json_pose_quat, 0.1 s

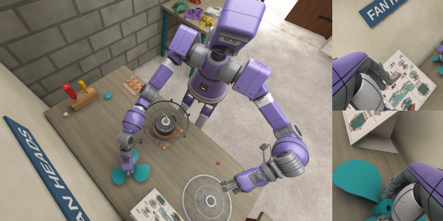R 639 -114 36, 0 0 -100, 81 59 0, 27, tips 15 24 125, 24 64 126, 7 68 125, -10 41 64. L 490 321 360, 24 -16 -96, -80 52 -29, 46, tips 15 -16 124, 24 -77 126, 6 -77 126, -10 -40 66. Base. Camera 718 99 1040, -46 -22 -86, -55 83 8
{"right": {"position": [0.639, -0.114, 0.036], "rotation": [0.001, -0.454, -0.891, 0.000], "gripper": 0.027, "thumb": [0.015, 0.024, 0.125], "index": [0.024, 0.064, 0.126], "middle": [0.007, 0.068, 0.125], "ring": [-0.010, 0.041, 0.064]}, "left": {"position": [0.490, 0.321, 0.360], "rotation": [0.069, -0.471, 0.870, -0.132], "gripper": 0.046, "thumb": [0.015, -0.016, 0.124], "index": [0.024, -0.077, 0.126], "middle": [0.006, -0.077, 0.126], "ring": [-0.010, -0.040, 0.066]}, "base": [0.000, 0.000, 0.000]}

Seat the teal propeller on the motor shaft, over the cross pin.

{"right": {"position": [0.639, -0.114, 0.066], "rotation": [0.000, -0.460, -0.888, -0.001], "gripper": 0.012, "thumb": [0.016, 0.036, 0.122], "index": [0.023, 0.059, 0.124], "middle": [0.006, 0.063, 0.123], "ring": [-0.010, 0.041, 0.061]}, "left": {"ring": [-0.010, -0.040, 0.065]}}
